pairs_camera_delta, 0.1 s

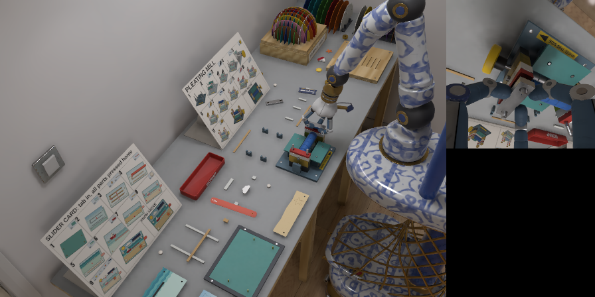R 353 -77 1636, -12 67 73, -52 58 -62, 25, tips 0 -22 132, 16 10 131, -17 10 131. Base. Camera 1290, -9 -67 -73

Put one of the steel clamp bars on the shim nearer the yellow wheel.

position x=+1 y=+1 z=-1 grip=-15 thumb thumb_x=+0 thumb_y=+3 thumb_z=-2 index index_x=+0 index_y=-3 index_z=+0 middle middle_x=+0 middle_y=-3 middle_z=-1 | base forward=+0 left=+0 turn_left=+0.0
